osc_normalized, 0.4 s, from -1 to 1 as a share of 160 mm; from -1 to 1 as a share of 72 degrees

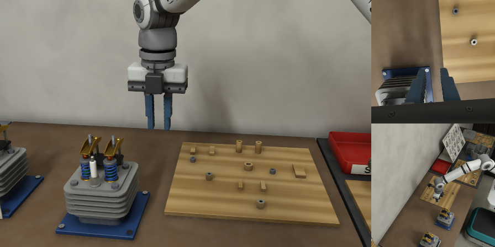R 550 427 148, 0 0 -100, 0 -100 0, 22. Base. Camera -137 285 450, 91 12 -40, 13 -99 0

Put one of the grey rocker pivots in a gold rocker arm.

[0.436, -0.273, -0.359, 0.000, 0.000, 0.000, 0.60, 0.000, 0.000, 0.000]
